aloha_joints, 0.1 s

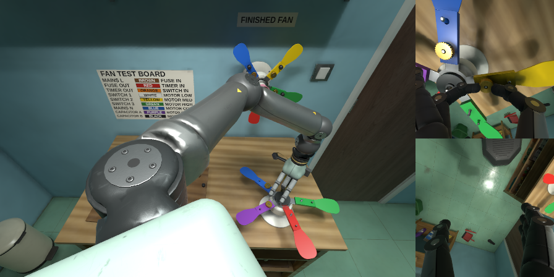R joints -38 143 48 102 -76 37 54, 522 -270 453, 0 0 -100, 0 100 0, 126, tips 0 -75 145, 23 74 147, 0 74 147, -23 74 147. L joints 89 38 -118 72 -64 11 -34, 589 325 116, -5 -3 -100, 94 35 -6, 17, tips 0 20 129, 23 -103 128, 0 -14 130, -23 -103 129. Torso joints 873. Base. Head 64 42. Camera 94 75 786, 32 66 -67, 90 -44 0
[1.562, 0.665, -2.058, 1.258, -1.120, 0.188, -0.592, 0.13, 0.000, 0.020, 0.129, 0.023, -0.103, 0.128, 0.000, -0.014, 0.130, -0.023, -0.103, 0.129, -0.664, 2.494, 0.837, 1.783, -1.329, 0.644, 0.951, 1.00, 0.000, -0.075, 0.145, 0.023, 0.074, 0.147, 0.000, 0.074, 0.147, -0.023, 0.074, 0.147, 0.873, 0.000, 0.000, 0.000, 1.114, 0.739]

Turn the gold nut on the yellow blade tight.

[1.610, 0.626, -2.159, 1.272, -1.087, 0.214, -1.027, 0.02, 0.000, 0.006, 0.121, 0.023, -0.104, 0.128, 0.000, 0.006, 0.116, -0.023, -0.104, 0.127, -0.663, 2.494, 0.838, 1.784, -1.329, 0.644, 0.951, 1.00, 0.000, -0.075, 0.145, 0.023, 0.074, 0.147, 0.000, 0.074, 0.147, -0.023, 0.074, 0.147, 0.873, 0.000, 0.000, 0.000, 1.113, 0.739]
